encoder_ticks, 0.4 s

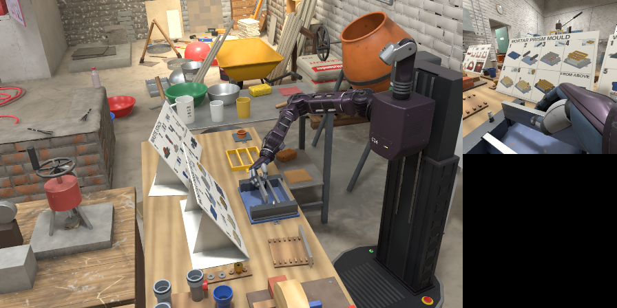R joints 65 64 -84 103 46 -16 82, 557 -165 90, 20 68 -71, 98 -11 17, 3, tips 14 31 103, 18 48 106, 4 46 104, -11 44 102, -23 43 91. Torso joints 598. Base. Camera 1220 1140 1031, -34 -81 -48, -91 41 -6
2786,2772,1087,3224,2573,1869,2985,3,14,31,103,18,48,106,4,46,104,-11,44,102,-23,43,91,598,0,0,2048

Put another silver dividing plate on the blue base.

2759,2761,1109,3220,2539,1862,3001,0,16,71,77,16,19,89,4,35,98,-10,38,99,-23,42,90,598,0,0,2048
